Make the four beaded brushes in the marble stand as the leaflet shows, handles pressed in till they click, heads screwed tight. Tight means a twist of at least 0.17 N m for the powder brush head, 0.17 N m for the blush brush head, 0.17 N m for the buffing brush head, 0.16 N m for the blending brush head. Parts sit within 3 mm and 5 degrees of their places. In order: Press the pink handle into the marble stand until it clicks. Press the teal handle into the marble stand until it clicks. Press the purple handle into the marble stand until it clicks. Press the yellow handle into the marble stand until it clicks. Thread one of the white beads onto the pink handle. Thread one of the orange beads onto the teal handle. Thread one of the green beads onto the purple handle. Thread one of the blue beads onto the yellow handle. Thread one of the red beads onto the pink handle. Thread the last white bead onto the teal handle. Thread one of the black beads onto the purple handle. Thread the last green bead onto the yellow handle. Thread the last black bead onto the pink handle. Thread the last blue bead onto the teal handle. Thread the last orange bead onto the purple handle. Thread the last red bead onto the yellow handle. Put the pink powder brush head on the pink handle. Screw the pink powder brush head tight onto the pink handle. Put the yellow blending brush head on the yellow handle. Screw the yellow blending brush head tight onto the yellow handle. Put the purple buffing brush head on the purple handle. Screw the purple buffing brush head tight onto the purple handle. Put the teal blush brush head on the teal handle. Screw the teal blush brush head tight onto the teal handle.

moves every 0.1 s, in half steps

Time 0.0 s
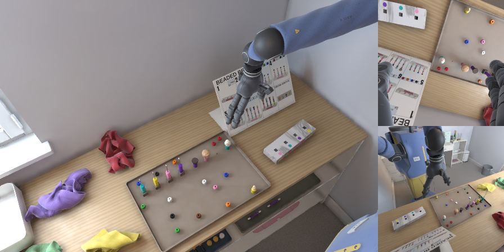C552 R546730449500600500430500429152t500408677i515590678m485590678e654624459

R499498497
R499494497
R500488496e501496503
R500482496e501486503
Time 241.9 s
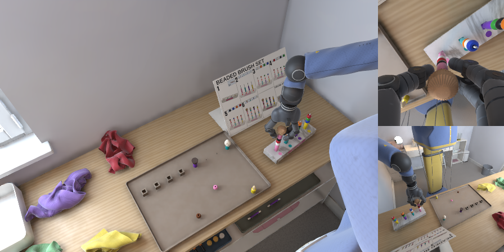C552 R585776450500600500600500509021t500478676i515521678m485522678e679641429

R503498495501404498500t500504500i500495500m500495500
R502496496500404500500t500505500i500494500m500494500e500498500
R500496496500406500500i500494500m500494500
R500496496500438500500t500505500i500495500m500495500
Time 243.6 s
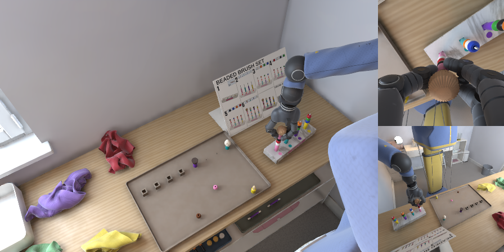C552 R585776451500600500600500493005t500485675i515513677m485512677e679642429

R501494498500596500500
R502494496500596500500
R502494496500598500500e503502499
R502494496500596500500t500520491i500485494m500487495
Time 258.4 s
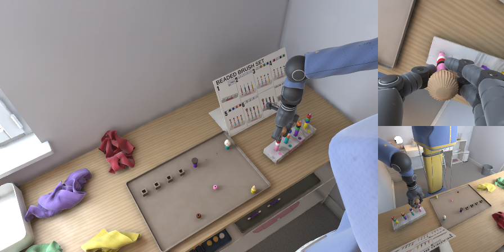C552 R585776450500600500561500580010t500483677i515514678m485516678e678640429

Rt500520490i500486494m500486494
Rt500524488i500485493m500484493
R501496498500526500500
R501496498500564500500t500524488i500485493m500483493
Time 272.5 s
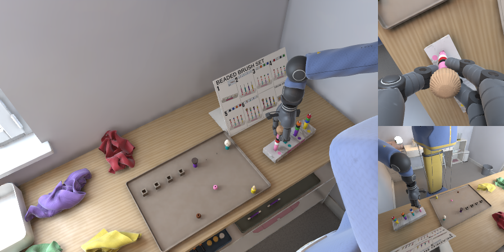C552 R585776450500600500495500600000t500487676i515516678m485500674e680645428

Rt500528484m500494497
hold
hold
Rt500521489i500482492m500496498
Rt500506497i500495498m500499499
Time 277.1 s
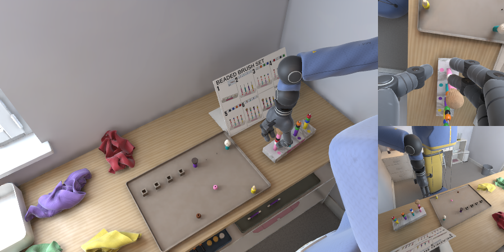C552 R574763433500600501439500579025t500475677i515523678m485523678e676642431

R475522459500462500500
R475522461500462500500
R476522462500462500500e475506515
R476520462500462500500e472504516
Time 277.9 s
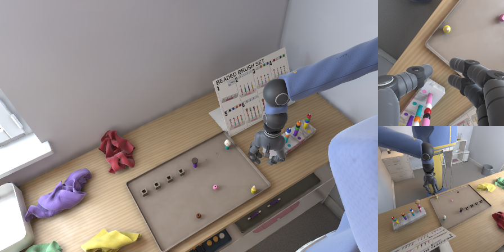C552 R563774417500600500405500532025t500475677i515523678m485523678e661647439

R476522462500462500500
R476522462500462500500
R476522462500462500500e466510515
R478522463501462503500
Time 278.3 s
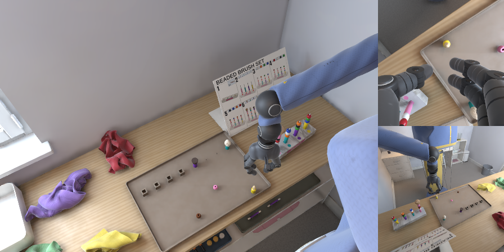C552 R558779410500600501400500503025t500475677i515523678m485523678e651650442

R479526465499464502500
R484532472500468500500
R489542481500482500500
R493544488
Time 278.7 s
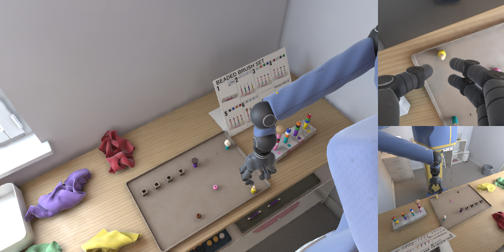C552 R555788405500600500401500485025t500475677i515523678m485523678e644655445

R497526492
hold
R500496496
hold
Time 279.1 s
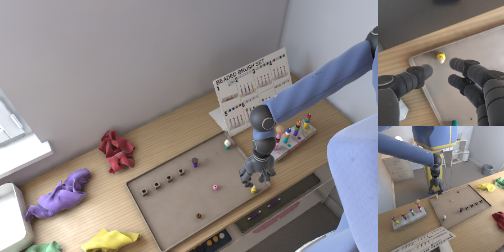C552 R555790404500600500401500485025t500475677i515523678m485523678e643657445

R499504497
R500530496e500510500
R503554495t500501500i500499500m500499500
R503560495
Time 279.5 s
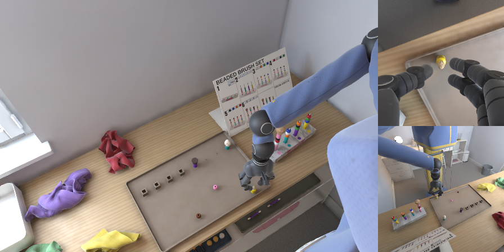C552 R555798404500600500401500485025t500476677i515523678m485523678e641660445

R503556495
R502546496
R501532498
R501514498
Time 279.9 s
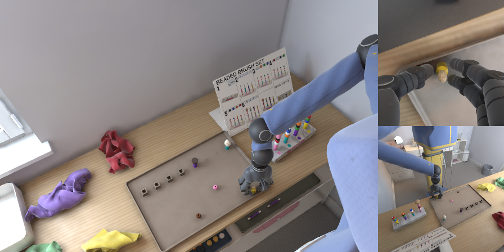C552 R555808404500600500401500485024t500476677i515522678m485522678e639666444

hold
hold
Rt500505500i500495500m500495500
R499498497
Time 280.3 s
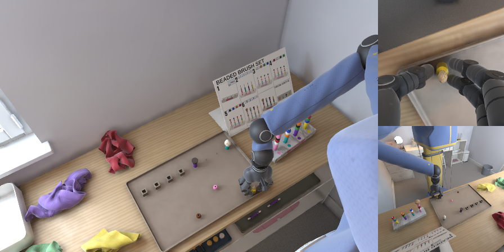C552 R555808404500600500401500485019t500479677i515520678m485520678e640666444

Rt500505500i500495500m500495500
Rt500505500i500495500m500495500
Rt500505500i500495500m500495500
Rt500500499i500499500m500495500
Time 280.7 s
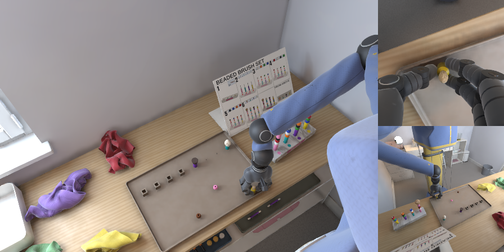C552 R555808404500600500401500485010t500483677i515516679m485515678e640666444

Rt500499500m500498500
Rt500504499i500496499m500498499
Rt500508498i500494498m500497498
Ri500495498
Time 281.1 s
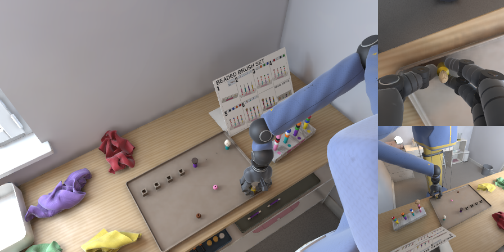C552 R555808404500600500401500485009t500483677i515515678m485514678e640666444

R499494497i500495498
R499482497m500496499e508486502
R499468497e506480501
R499458497e515478501
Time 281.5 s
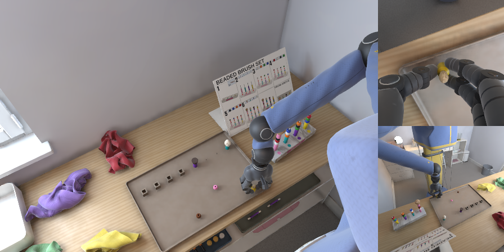C552 R555804404500600500401500485008t500484677i515515678m485514678e640664444

R502454496e516478499
R502456496e513476500
R499466497e511482501
R499480497t500507497i500494498m500496498
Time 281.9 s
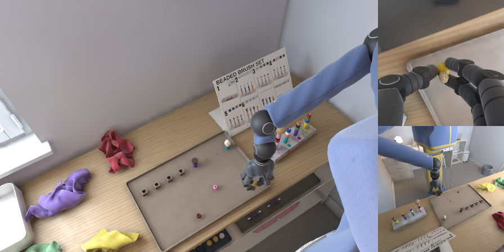C552 R555796404499600500401499485008t500484677i515515678m485514678e642659444

hold
hold
R499498497t500506498
hold
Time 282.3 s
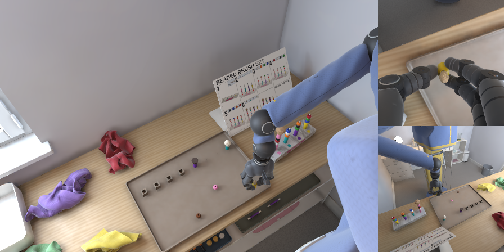C552 R555796404500600500401500485008t500484676i515515678m485514678e642659445

R504496500500496500500
R524488514500484500500
R544482528500472500500
R556478536500466500500
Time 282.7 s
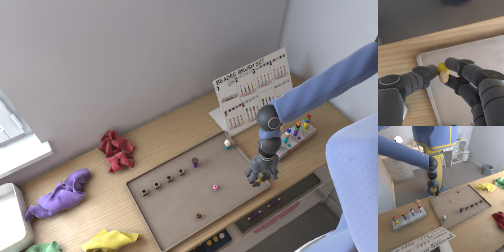C552 R562793408500600500404500471008t500484677i515515678m485514678e650657442

R559476540500464500500t500508497i500493497m500495498
R558476541500462500500e576470468
R556478541500462500500
R556478541501462498500
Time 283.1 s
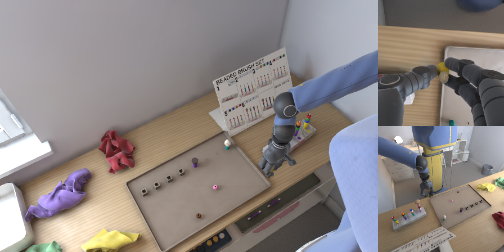C552 R575789418500600499417499445008t500484676i515515678m485514678e666651436

R557476539501462498500i500493498
R555476542500464500500
R554476544500464500500
R551476545501462498500
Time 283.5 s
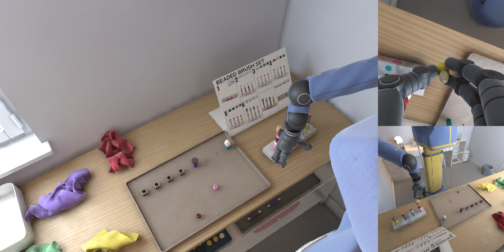C552 R587784428500600499435499424008t500484676i515515678m485514678e681647427

R550476544501462498500
R548478548501462498500
R546478551501464498500
R544476552501464498500
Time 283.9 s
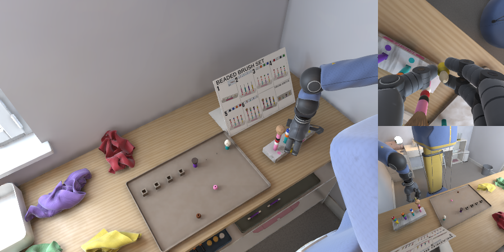C552 R598780439501600498459499409008t500484676i515515678m485514678e690645420

R542476551500462500500
R543476554500462500500
R540476555501462498500
R536476558501462498500
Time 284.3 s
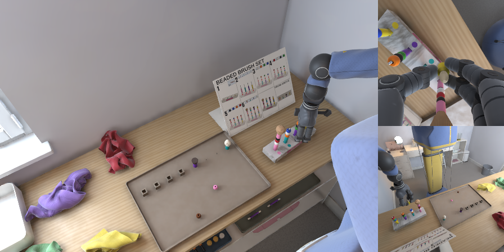C552 R607775451502600498488498401008t500484676i515515678m485514678e696644415

R535476561501464498500
R533476560501464498500
R532476562503462499500
R533476560501462498500
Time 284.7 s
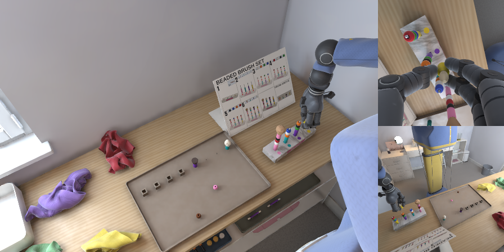C552 R615770466502600498516498401008t500484676i515515678m485514678e698643414

R533476560500462500500
R533476560500464500500
R532480558501466498500
R524494547503472499500
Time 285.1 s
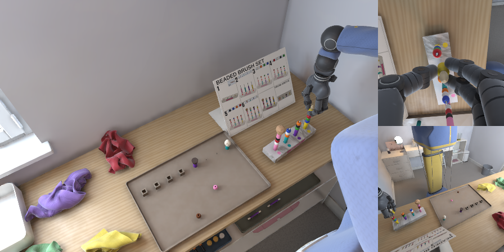C552 R622767479503600498542497409008t500484676i515515678m485514678e697643414

R514506531503480499500
R507504512501490498500
R502498501501496498500
hold
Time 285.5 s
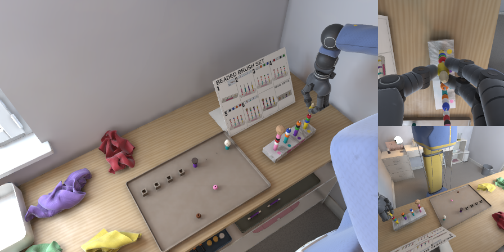C552 R623768482503600499548497412008t500484676i515515678m485514678e696643416

hold
R498512495
R499528493
R501526494
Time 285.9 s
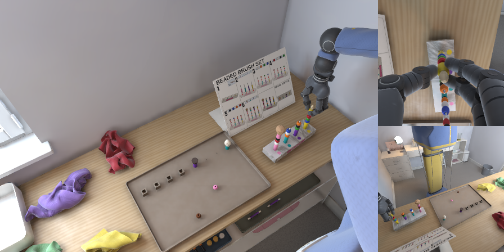C552 R623772482504600499548497412008t500484676i515515678m485514678e695644416

R500514496
R500508496
R499506497502500501500
R502508496503500504500
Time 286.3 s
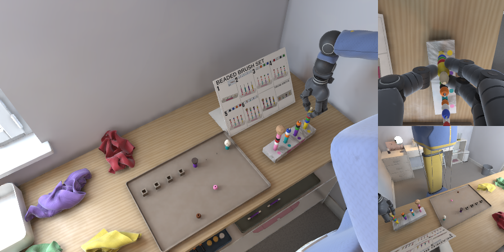C552 R623774482503600499548498412007t500485676i515515678m485514678e695644417

R504510495503500508500
hold
R500502496501508503500
R500502496500540500500
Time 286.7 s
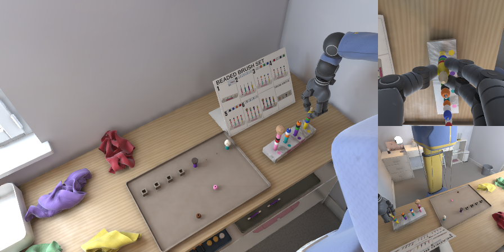C552 R624775482500600500542500409007t500484676i515514678m485513677e697644415

R500502496499574502500
R500502496499590502500
R501502494500594500500
R501502494500596500500m500497500
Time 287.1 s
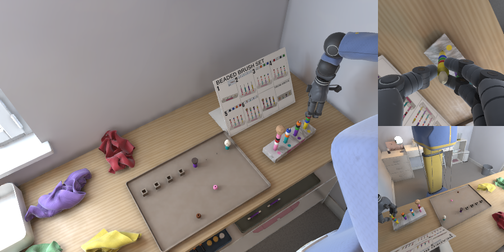C552 R624775482500600501477501403007t500484676i515514678m485513677e697644414

R501502494499596502500
R501502494499594502500
R499502493497594501500
R499502493497594501500
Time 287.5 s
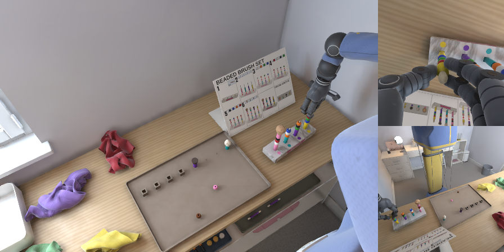C552 R624775482500600500420500441007t500484676i515514678m485512678e698645414

R499502493500594500500
R499502493500596500500
R496502494497594501500
R496502494497594501500
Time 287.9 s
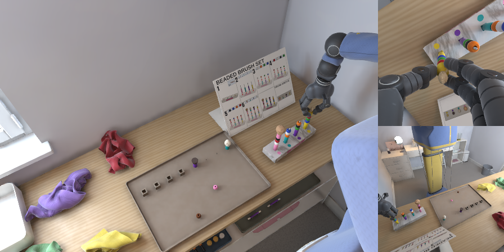C552 R625775481500600500400500507007t500484676i515514678m485512678e698645414

R496502494499594502500
R496500494499594502500
R496502494499594502500
R494502495500594500500
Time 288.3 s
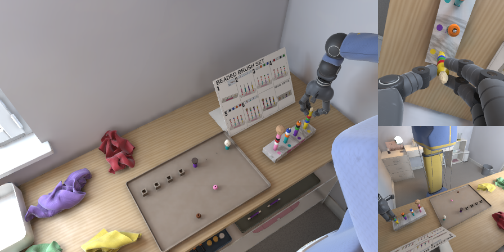C552 R625775481500600501429499571007t500484676i515514678m485512678e698645413

R494500495500594500500
R495502496499594502500
R495502497499594502500
R495500497499596502500
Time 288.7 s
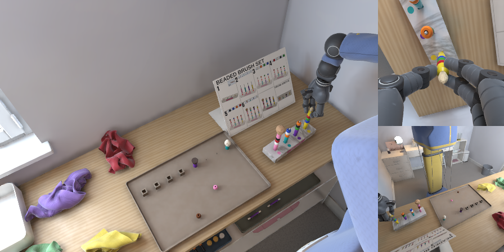C552 R624775480500600501492499600007t500484676i515514678m485512678e698646413

R495500497499594502500
R495500497499588502500
R496500498500556500500
R496502498500520500500
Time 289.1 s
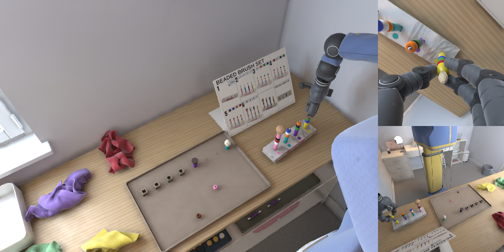C552 R624775480500600500542500591007t500484676i515514678m485512678e698646414

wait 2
Rt500506498i500495498m500498499
Rt500502500i500498500m500499500
R498504499500498500500t500499500i500501500m500501500
Rt500498500i500502500m500502500
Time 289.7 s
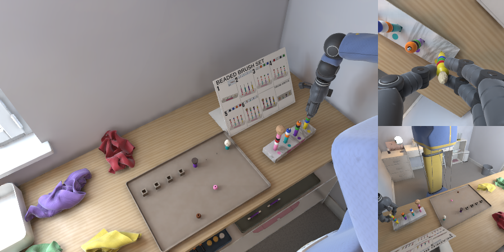C552 R624776481500600500542500591009t500482677i515515678m485513677e698646414

Rt500497500i500504500m500504501
R499502497500492500500t500496499i500505500m500505500
R499500497502460501500t500495499i500505500m500508500
R500496496502426501500t500497500
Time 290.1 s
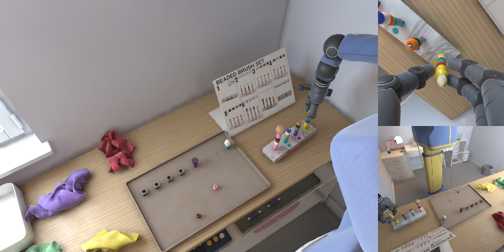C552 R624777481500600500522500598020t500477676i515520678m485520678e698646414

R502494496500410500500m500503500
R502494496500408500500
R501496498502408501500
R501498498503408499500
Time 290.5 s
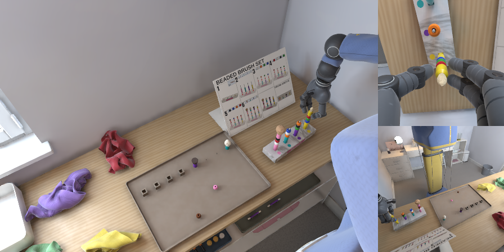C552 R624777481499600500454499589022t500477677i515521678m485521678e698646413

R502498496501406498500
R501496498501408498500
R500496500502408501500
R500496500500408500500
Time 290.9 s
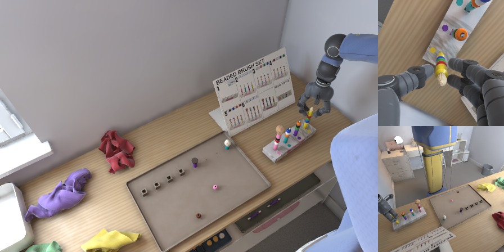C552 R624777481499600500407499537022t500477677i515521678m485521678e698646413

R501496498501408498500
R499498497503408499500
R499498497502408501500
R498496499500408500500
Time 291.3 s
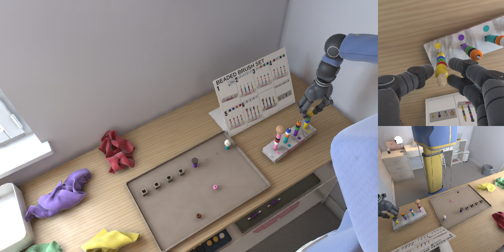C552 R624777481499600500405499468022t500477677i515521678m485521678e698646413

R498496499501408498500
R498496499503408499500
R499496497502408501500
R499496497500408500500e495496506
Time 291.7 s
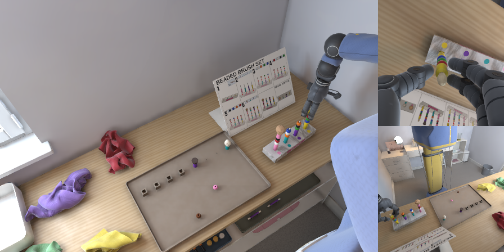C552 R624777481499600500441500419022t500477677i515521678m485521678e698647414

R499496497501408498500
R496496498503408499500
R497498496502408501500
R499496497502408501500
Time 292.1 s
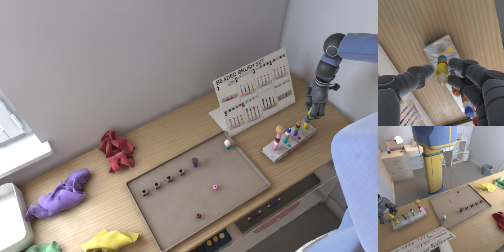C552 R624777482499600500516500401022t500477677i515521678m485521678e697646414

R499496497503406499500
R497498496501406498500
R497496496500408500500t500502500i500498500
R497496496502408501500t500505500i500495500m500496500
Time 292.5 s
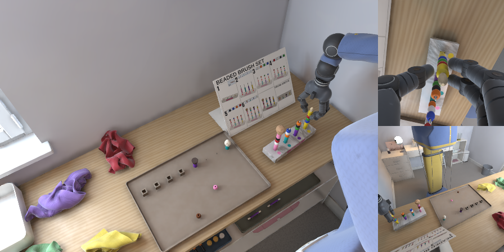C552 R624777482499600500576500436020t500478677i515520678m485521678e697646414

R500496496503408499500t500505500i500495500
R500496496501426498500t500505500i500495500m500496500
R500496496500464500500t500505500i500496500m500496500
Rt500499500m500496500
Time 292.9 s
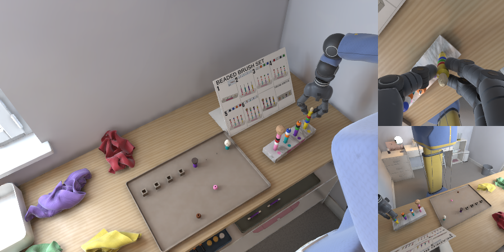C552 R623777481500600500596500473011t500483677i515515678m485517678e697646414

Rt500504498i500496498m500498499
Rt500515493i500489495m500491496
Rt500525488i500482492m500484493
Rt500527486i500480491m500482492
R500496496500518500500t500527486i500480491m500482492
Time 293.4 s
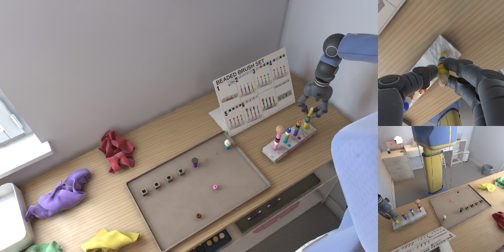C552 R623777481500600500596500473006t500485676i515512677m485514677e697646414

R502496496500556500500t500526487
R502494496500584500500t500525487i500481491
R502494496500592500500t500524488i500482492m500483493
R501496498499594502500
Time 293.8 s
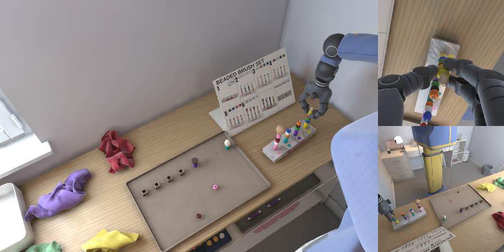C552 R624777482500600501569500428005t500485676i515512677m485514677e697647414

R500496496499594502500t500523488i500483492m500484493
R500494496498594499500
R500494496498594499500
R500496496499596502500
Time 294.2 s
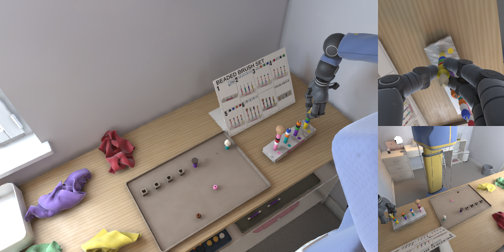C552 R624777482500600500506500400005t500485676i515512677m485513677e697647414

R501494494499596502500
R499494493500594500500
R498494495500594500500
R498494495499594502500
